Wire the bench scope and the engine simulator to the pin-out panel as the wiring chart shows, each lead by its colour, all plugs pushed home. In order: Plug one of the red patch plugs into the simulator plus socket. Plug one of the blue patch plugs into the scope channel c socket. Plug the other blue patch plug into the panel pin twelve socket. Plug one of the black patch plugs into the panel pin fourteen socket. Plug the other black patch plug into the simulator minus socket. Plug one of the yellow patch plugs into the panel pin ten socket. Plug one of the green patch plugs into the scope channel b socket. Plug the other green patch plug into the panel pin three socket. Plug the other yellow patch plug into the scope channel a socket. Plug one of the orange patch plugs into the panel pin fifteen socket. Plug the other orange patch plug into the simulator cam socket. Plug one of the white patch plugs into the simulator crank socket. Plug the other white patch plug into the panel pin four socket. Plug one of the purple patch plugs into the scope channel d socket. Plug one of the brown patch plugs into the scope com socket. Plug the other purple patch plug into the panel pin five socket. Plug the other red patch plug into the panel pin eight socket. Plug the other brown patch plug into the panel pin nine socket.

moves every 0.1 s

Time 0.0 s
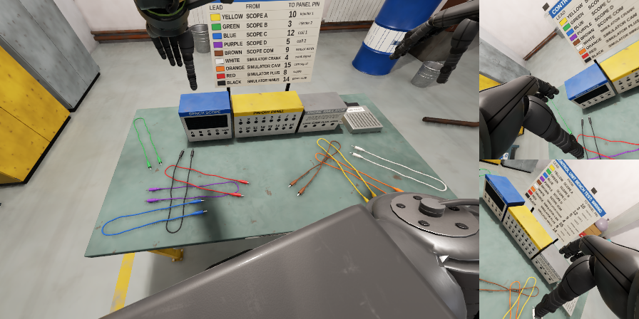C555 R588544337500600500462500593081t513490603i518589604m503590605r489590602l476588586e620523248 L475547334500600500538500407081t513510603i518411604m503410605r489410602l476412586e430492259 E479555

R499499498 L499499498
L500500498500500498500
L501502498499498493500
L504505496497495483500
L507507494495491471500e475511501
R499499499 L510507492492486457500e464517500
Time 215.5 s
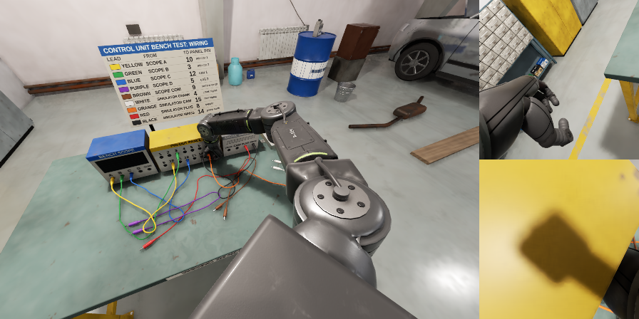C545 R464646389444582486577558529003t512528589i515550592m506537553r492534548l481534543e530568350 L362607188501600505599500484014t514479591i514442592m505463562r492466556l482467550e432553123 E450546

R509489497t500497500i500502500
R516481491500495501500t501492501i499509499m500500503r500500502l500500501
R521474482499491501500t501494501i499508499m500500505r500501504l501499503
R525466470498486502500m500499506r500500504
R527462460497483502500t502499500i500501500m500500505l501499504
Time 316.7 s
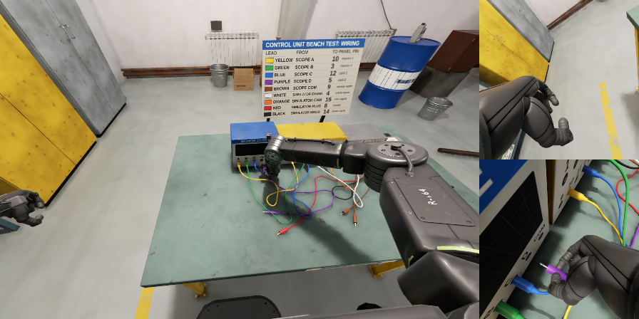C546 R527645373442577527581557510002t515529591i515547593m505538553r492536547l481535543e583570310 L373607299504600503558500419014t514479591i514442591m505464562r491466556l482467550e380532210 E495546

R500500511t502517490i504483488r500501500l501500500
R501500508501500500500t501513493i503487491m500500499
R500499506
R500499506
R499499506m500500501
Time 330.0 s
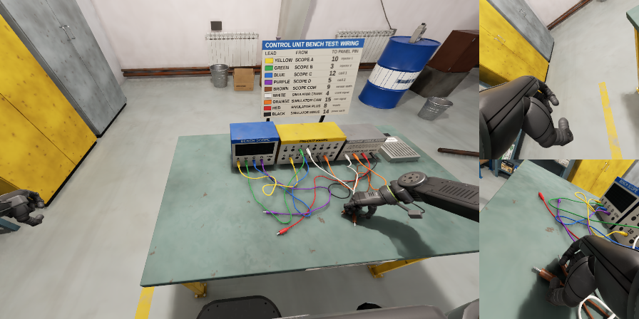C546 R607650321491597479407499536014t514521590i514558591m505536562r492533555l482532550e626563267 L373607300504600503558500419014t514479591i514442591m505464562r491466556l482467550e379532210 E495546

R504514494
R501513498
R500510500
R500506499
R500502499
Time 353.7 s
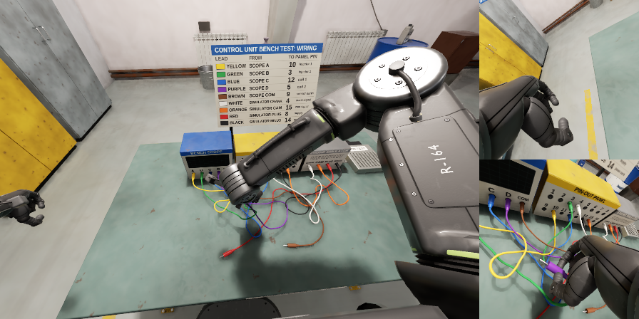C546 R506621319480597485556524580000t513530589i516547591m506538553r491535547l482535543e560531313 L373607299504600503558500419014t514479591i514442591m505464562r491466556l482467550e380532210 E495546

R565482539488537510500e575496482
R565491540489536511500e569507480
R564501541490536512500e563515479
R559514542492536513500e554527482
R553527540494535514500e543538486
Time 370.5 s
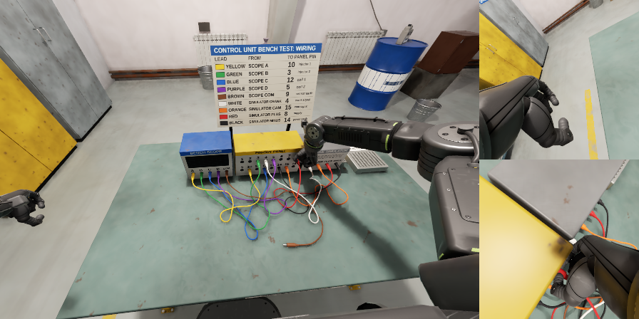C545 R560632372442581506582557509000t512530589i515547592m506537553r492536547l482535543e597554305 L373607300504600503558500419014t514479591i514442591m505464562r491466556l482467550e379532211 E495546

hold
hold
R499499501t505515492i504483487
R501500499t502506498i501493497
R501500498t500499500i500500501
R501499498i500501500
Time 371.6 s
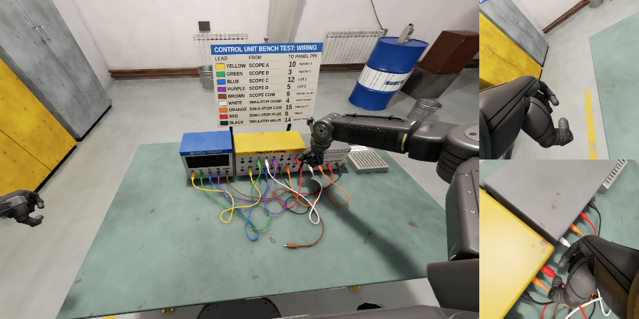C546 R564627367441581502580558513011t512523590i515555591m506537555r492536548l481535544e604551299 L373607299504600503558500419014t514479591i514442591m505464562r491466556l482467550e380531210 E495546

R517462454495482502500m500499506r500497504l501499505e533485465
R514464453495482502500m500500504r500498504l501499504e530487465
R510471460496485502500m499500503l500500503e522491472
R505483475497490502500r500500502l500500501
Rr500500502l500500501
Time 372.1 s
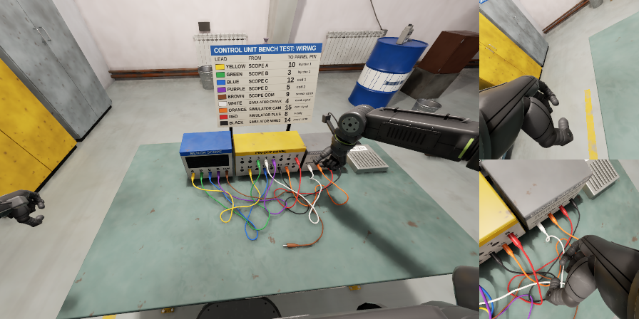C546 R570613350441579485574561528014t514521590i514558592m505536562r492534554l482534548e616547286 L373607299504600503558500419014t514479591i514442591m505464562r491466556l482467550e379531210 E495546

R501498497l501499502
hold
hold
B500500499
B498496492
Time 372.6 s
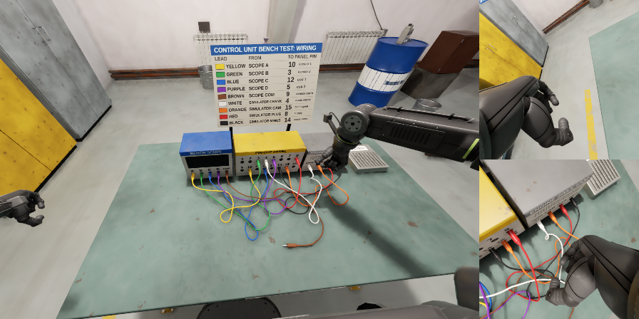C546 R570613349440578483573562528014t514521590i514558592m505536562r492534555l483533550e616547285 L373607299504600503558500419014t514479591i514442591m505464562r491466556l482467550e379531210 E495546

B495489479
B491481464
B487475451
B484469440
B482465432
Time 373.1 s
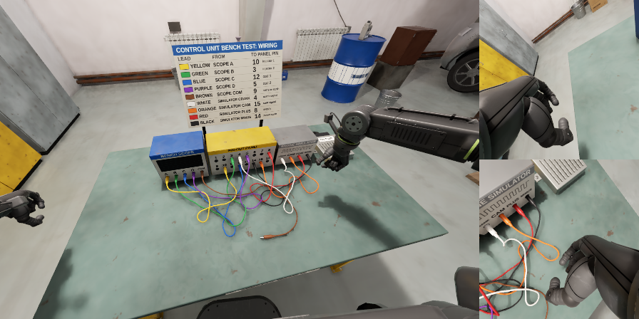C546 R571613349440578483573562528014t514521590i514558592m505536562r492534555l483533550e617547284 L373607299504600503558500419014t514479591i514442591m505464562r491466556l482467550e380531209 E495546

B480463428
B480463427
B481464429
B482467434
B485471443
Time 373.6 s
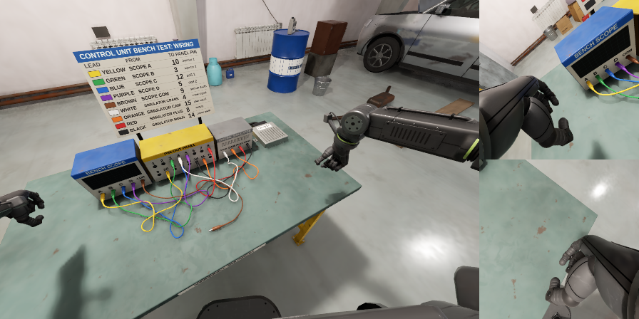C546 R570613349440578483573562528014t514521590i514558592m505536562r492534555l483533550e616547285 L372607299504600503558500419014t514479591i514442591m505464562r491466556l482467550e379531210 E495546

B489477456
R497499499 B492485470
B496493485
hold
hold
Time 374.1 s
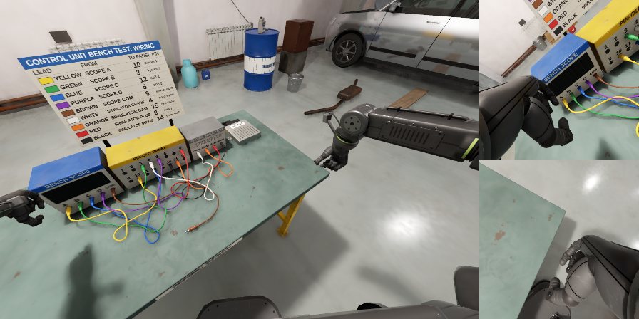C546 R569613349440578483573562528014t514521590i514558592m505536562r492534555l483533550e615547286 L372607300504600503558500419014t514479591i514442591m505464562r491466556l482467550e378532211 E495546

hold
hold
hold
hold
hold
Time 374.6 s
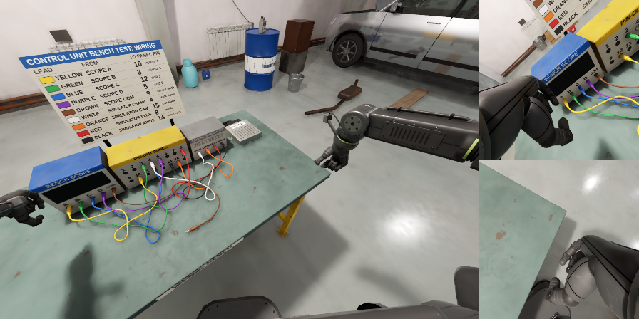C546 R570613349440578483573562528014t514521590i514558592m505536562r492534555l483533550e616547285 L373607299504600503558500419014t514479591i514442591m505464562r491466556l482467550e379531210 E495546

hold
R511492491508493496500 L512501500500512500500t500499500
R523486482516486492500 L527503500500525500500i500501500
R539483472523480487500 L543507499500539500500
R551485467526476483500 L553510499501546500500
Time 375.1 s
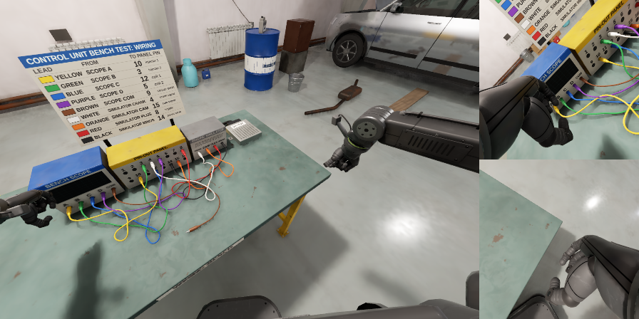C546 R577610344449585488573550547014t514521590i514558592m505536562r492534555l483533550e623548274 L380608300504600501536500407013t514478590i514442591m505464562r491466556l482467550e380530210 E495546

R558489465525475479500 L558513500500550499500
R560493466521475476500 L559515502500551499500t500501500e492509519
R561496467515475475500 L559516503500551499500
R560498468509475475500e501533431 L560517503501551498500
R553499472504477480500e496527446 L560517501500552498500
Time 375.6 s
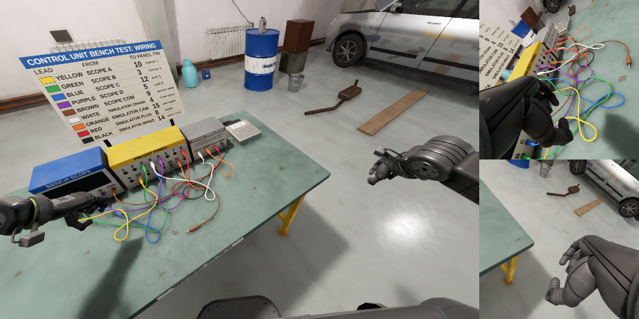C546 R605607331482598503556508582014t514521590i514558592m505536562r492534555l483533550e631563240 L406615301504600497461499408013t514479590i514443591m505464562r491466556l482467550e376536218 E495546

R542500478501481485500 L561517501500552498500
R526501487500488492500 L561518501500552499500
R512501494500494496500 L560519502500552499500
L559519502500551499500
L559519501499551499500
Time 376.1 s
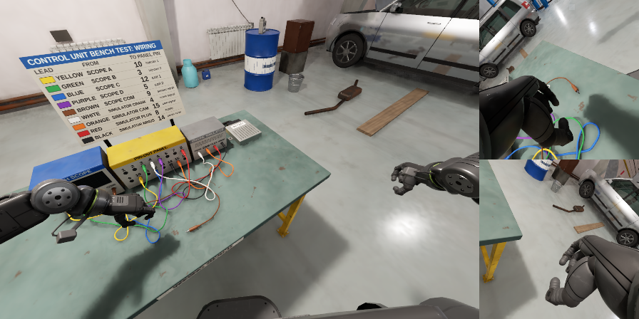C546 R617607325495600502541500591014t514521590i514558592m505536562r492534555l483533550e629568230 L432624302502600494407500464013t514479590i514443591m505464562r491466556l482467550e374568235 E495546

L559519500500551500500e529562562
L559520500500551500500e533541568
L558521500500551500500e536521572
L557522500500550500500e542509574
L555524499500550500500e548499574
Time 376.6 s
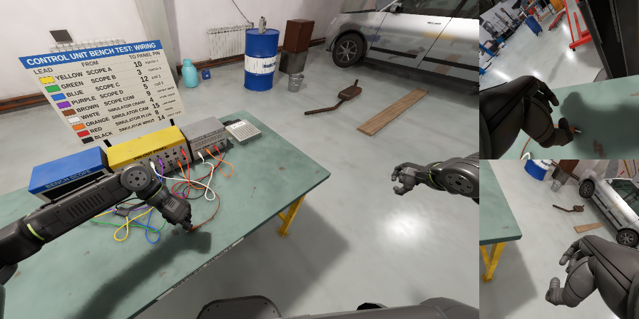C546 R616607325496600502541500591014t514521590i514558592m505536562r492534555l483533550e629568230 L458633303498600494409501541013t514479590i514443591m505464562r491466556l482467550e388586265 E495546

L552527498500549500500e553491570
L540527497501544501500e550487558
L527525496501535501500e542487543
L513516497501521500500e526492524
hold
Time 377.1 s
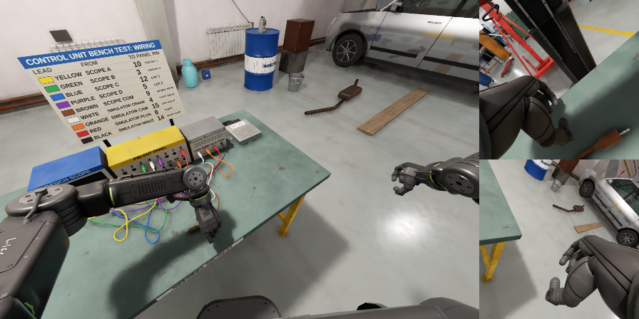C546 R616607325495600502541500591014t514521590i514558592m505536562r492534555l483533550e629568229 L475644302493600496449500586013t514479590i514443591m505464562r491466556l482467550e407582288 E495546

hold
L499500499500501500500
hold
R500499499 L500500499500500500500
L498500500
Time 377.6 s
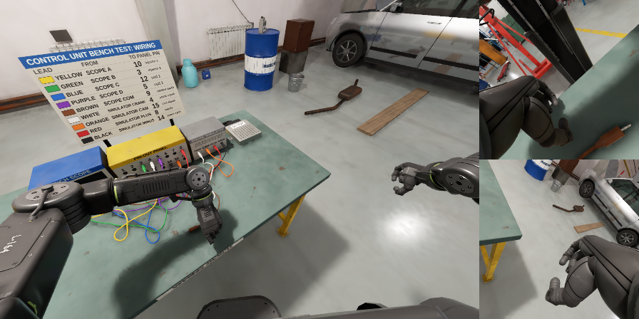C546 R616607325495600502541500591014t514521590i514558592m505536562r492534555l483533550e629568229 L475645302494600496452500588013t514479590i514443591m505464562r491466556l482467550e408582289 E495546

L487501505e495491500
L476503511e492483501
L472506513e492481502
L474509513e494483502
L478511511e498488503
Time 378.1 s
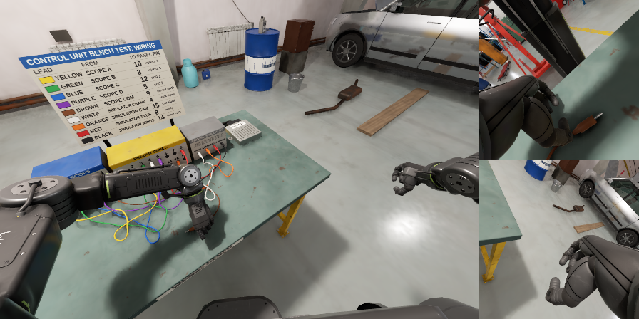C546 R616607325495600502541500591014t514521590i514558592m505536562r492534555l483533550e629568229 L467647306494600496451500587013t514479590i514443591m505464562r491466556l482467550e406576289 E495546

L481511509e500490503
L487513505e502495503
L493513502e505498504
L498513500e506500504
L500510500e506500504
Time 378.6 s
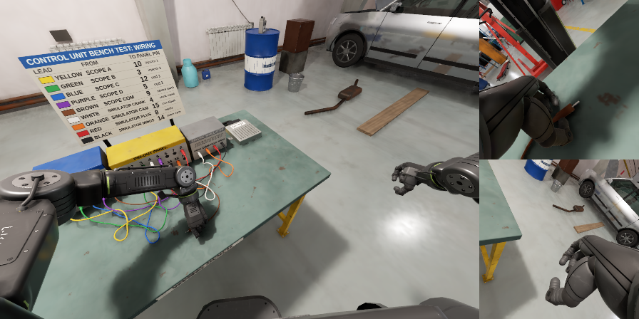C546 R616607325495600502541500591014t514521590i514558592m505536562r492534555l483533550e629568229 L462653309494600496451500587013t514479590i514443591m505464562r491466556l482467550e407574291 E495546

L500506499e503499502
L499503499
hold
hold
L499499499t500497501i500502501
L499498499t500495501i500504501e501495502
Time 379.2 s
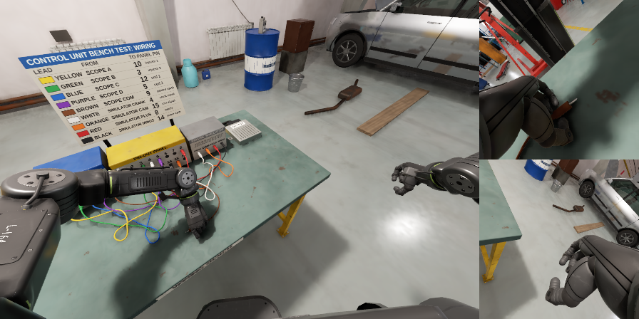C546 R616607325495600502541500591014t514521590i514558592m505536562r492534555l483533550e629568229 L462655309494600496451500587013t514478590i514443591m505464562r491466556l482467550e407574291 E495546

Le501495502
Li501505500
Li501506500
Lt501499499
Lt500498499i500505500
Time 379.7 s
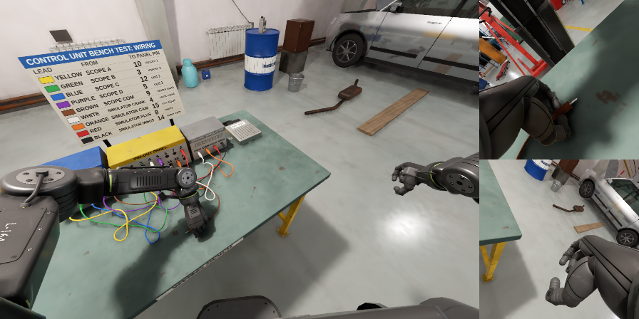C546 R616607325495600502541500591014t514521590i514558592m505536562r492534555l483533550e629568229 L462654309494600496451500587004t514474591i515450592m505464562r491466556l482467550e408572292 E495546

Lt500497500
L500498499t500497498i501505497
L500497499t502488493i503512491m500500498r500500498l500500498e501494502
L499497499t503481487i505519485m500500497l501500498e501494502
Lt503479486i505519485r500500497e501494502
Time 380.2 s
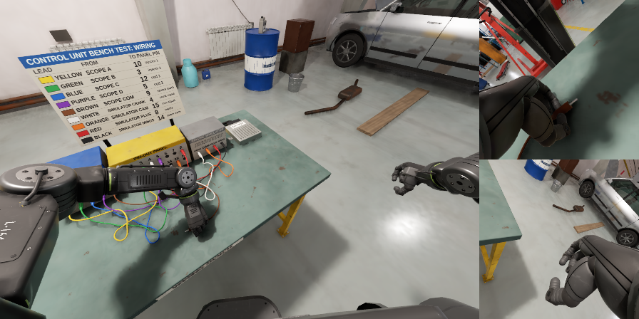C546 R616607325495600502541500591014t514521590i514558592m505536562r492534555l483533550e629568229 L462653309494600497451500587001t515471589i516453591m505464560r491467554l482467549e408571292 E495546

L499499499t503479487i505520485m500500497l501500498
Li505520486r500500498
Lt503480489m500500497r500500498l500500498
Lt503480488i505521485r500500498l500500498
hold
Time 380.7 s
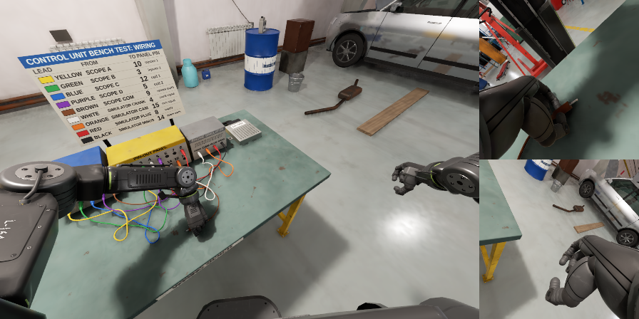C546 R616607325495600502541500591014t514521590i514558592m505536562r492534555l483533550e629568229 L462653309494600496451500587000t514470589i515453592m505463556r492467551l482467546e408570293 E495546

Li505521483m500500498r500500498l500499498
L498500499
hold
Lm500499498r500499498l500499499
L499499499
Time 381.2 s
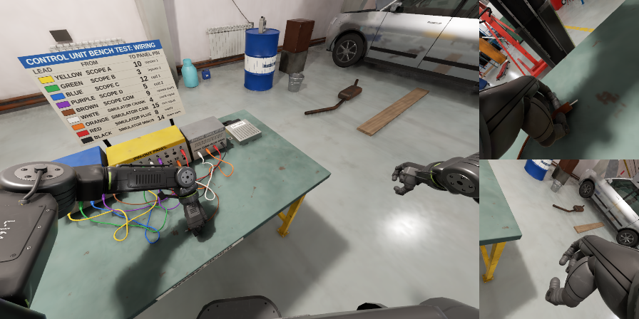C546 R616607325495600502541500591014t514521590i514558592m505536562r492534555l483533550e629568229 L461653309494600496451500587000t514470589i516453592m505463554r492466548l482465544e408570293 E495546

hold
hold
L500496499
L499491499
L499484499
L499478499500498500500
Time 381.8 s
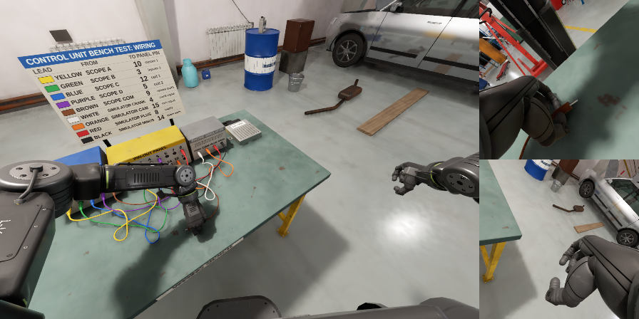C546 R616607325495600502541500591014t514521590i514558592m505536562r492534555l483533550e629568229 L461651309494600497451500587000t514470589i516453592m505462553r492466548l482465543e407569292 E495546

L500478499501491500500
L499479500502482501500
L496479500503470502500e476484484
L493476501503461503500e469479477
L490474502503454504500
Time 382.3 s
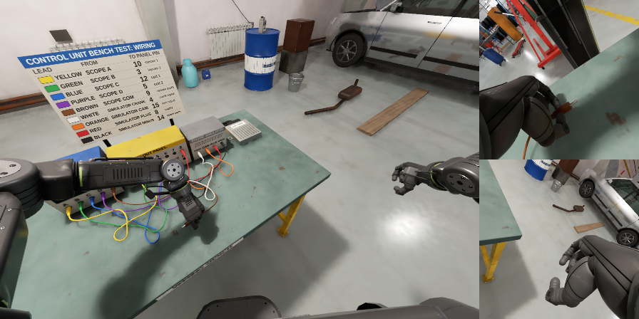C546 R616607325495600502541500591014t514521590i514558592m505536562r492534555l483533550e629568229 L460641309492600498426495567000t514470589i516453592m505462553r492466548l482465543e398562287 E495546

L488475502503452505500
L485476504502452505500
L483479505502452505500e475478470
L480481507501452505500e481479473
Re500498501 L479483507500452505500e482484472
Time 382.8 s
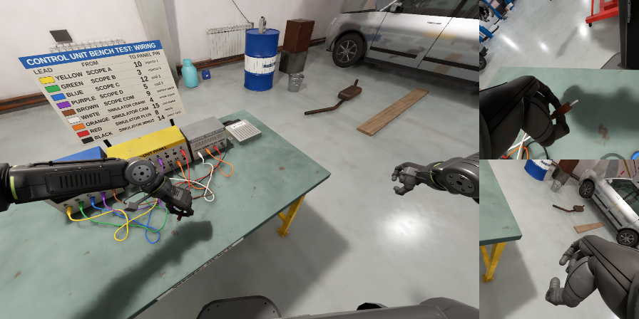C546 R617607325495600502541500591014t514521590i514558592m505536562r492534555l483533550e629568229 L454631312486599493401486499000t514470589i516453592m505462553r492466548l482465543e386553273 E495546

L477486508498452505500e484493474
L476487509498452505500
L474491509497452506500
L474492509496452505500t504480488i505521482r500499499l500500499
L474494510495452505500e493503487
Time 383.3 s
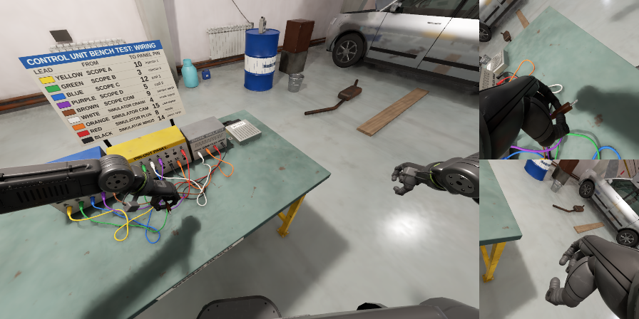C546 R617607325495600502541500591014t514521590i514558592m505536562r492534555l483533550e629568229 L443626315488597479429477434000t514470589i516453592m505462553r492466548l482465543e380550263 E495546

L473495510495451504500
L472497510495451503500
L471499510495451502500
L471501510494452502500
L471503510493452501500
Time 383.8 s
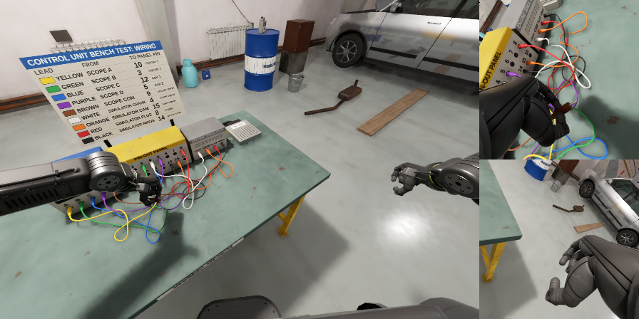C546 R617607325495600502541500591014t514521590i514558592m505536562r492534555l483533550e629568229 L431625320505595468493468405000t514470589i516453592m505462553r492465547l481465542e378552259 E495546

L472505509493452500500e502499504
L472506509494452499500e502499504
L473507509494452498500e503500506
L473509508495451497500e503503506
L474511508495451497500
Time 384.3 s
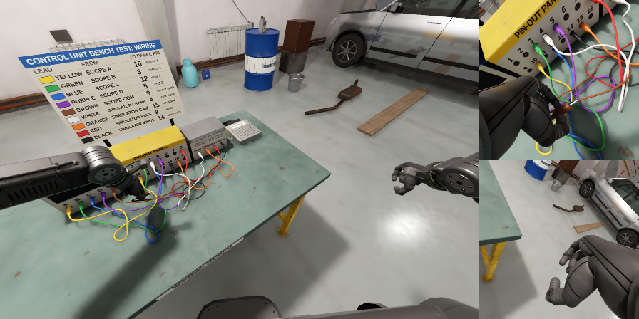C546 R617607325495600502541500591014t514521590i514558592m505536562r492534555l483533550e629568229 L420627324532591472557459429000t514470589i516453592m505462553r492465547l481465542e379552260 E495546

L475513507496452496500
L476515507497452496500
L478516507498452495500
L480518506499452495500e503506506
L483520505499452494500
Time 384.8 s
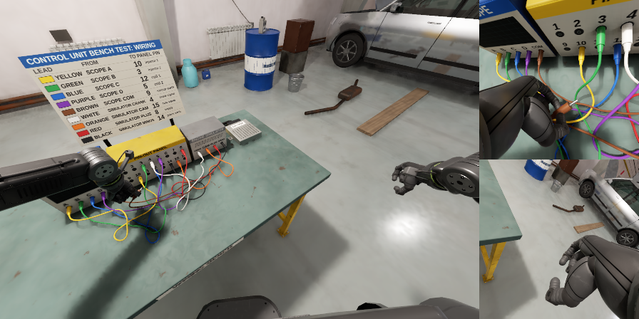C546 R617607325495600502541500591014t514521590i514558592m505536562r492534555l483533550e629568229 L410634329550587500586450487000t514470589i516453592m505462553r492465547l481465542e380555262 E495546

L486522505500452494500
L488523504501453494500
L492521503502459496500
L494516503502466497500
L495510505502479498500
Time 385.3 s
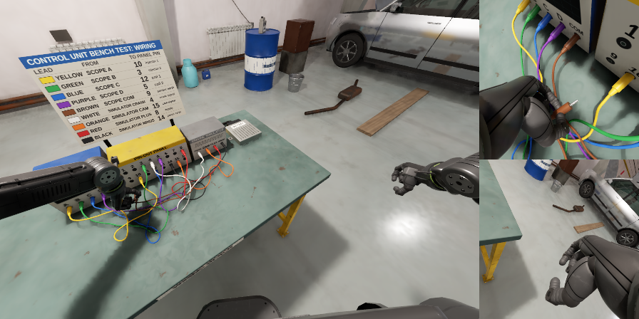C546 R617607325495600502541500591014t514521590i514558592m505536562r492534555l483533550e630568229 L405644332545582534571444542000t514471589i516453592m505462553r492465547l481465542e381560264 E495546

L493505508501490499500t504478486i505522483r500499500
hold
L497500503
hold
hold
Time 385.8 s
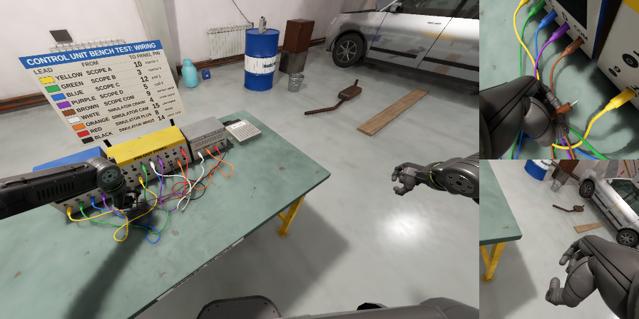C546 R617607325495600502541500591014t514521590i514558592m505536562r492534555l483533550e629568229 L403645334543582538567443547000t514470590i516453592m505462553r492464547l481465542e381561265 E495546

hold
L495500506500498500500e504498508
L490501513499496500500
L486501520499494499500
L484501522499494499500
L485500520
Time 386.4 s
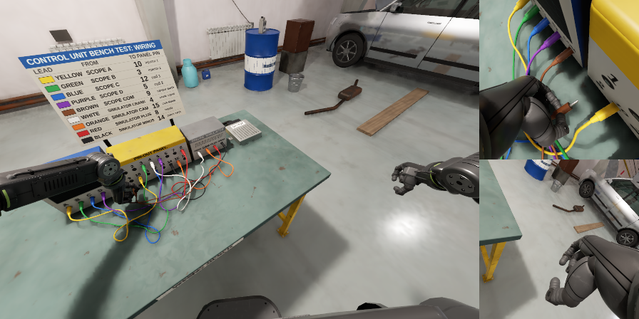C546 R617607325495600502541500591014t514521590i514558592m505536562r492534555l483533550e629568229 L399645340542582540563443552000t514470590i516453592m505462553r492464547l481465542e384561270 E495546

L487500516500498500500
L491499512500499500500
L493500508
L495499506
L496499505
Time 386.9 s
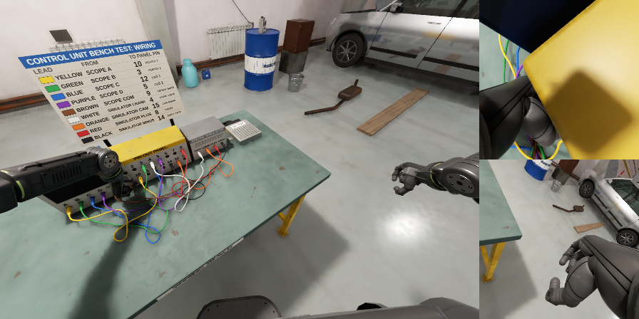C546 R617607325495600502541500591014t514521590i514558592m505536562r492534555l483533550e629568229 L395646346541582540562443554000t514470590i516453592m505462553r492464547l481465542e387562274 E495546

L496499505
L496500505
L496499506
L497499506
L497499505i505523481
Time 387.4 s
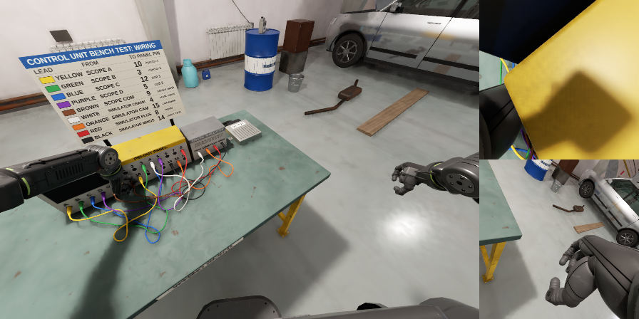C546 R616607325495600502541500591014t514521590i514558592m505536562r492534555l483533550e629568230 L393645349541582540562443554000t513470590i515453592m505462553r492464547l481465542e388563276 E495546

hold
hold
hold
L498499503
L498499504
L497499505
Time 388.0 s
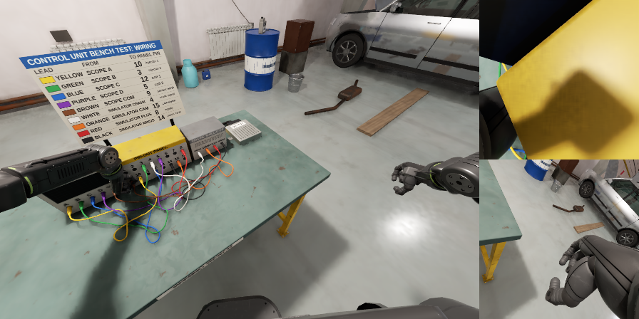C546 R616607325495600502541500591014t514521590i514558592m505536562r492534555l483533550e629568230 L393646350541582540562443554000t512470590i516453592m505462553r492464547l481465542e389564277 E495546

L497499506
L498498506
L498498507
L498498507
L498498506
